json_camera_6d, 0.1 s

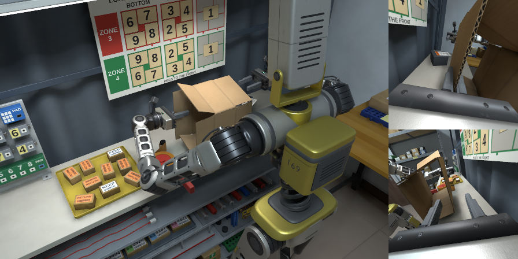R 236 -206 1455, -87 39 -29, -47 -51 72, 56. L -37 -72 1320, 85 -26 46, 53 49 -70, 3. Base. Camera 890, -3 -81 -59
{"right": {"position": [0.236, -0.206, 1.455], "rotation": [-0.133, -0.767, -0.627, -0.471, -0.508, 0.721], "gripper": 0.056}, "left": {"position": [-0.037, -0.072, 1.320], "rotation": [0.040, -0.834, -0.551, 0.527, 0.486, -0.697], "gripper": 0.003}, "base": [0.000, 0.000, 0.000]}

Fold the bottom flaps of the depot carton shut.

{"right": {"position": [0.236, -0.206, 1.455], "rotation": [-0.132, -0.768, -0.627, -0.471, -0.508, 0.721], "gripper": 0.056}, "left": {"position": [-0.051, -0.076, 1.341], "rotation": [0.040, -0.834, -0.550, 0.532, 0.484, -0.695], "gripper": 0.003}, "base": [0.000, 0.000, 0.000]}
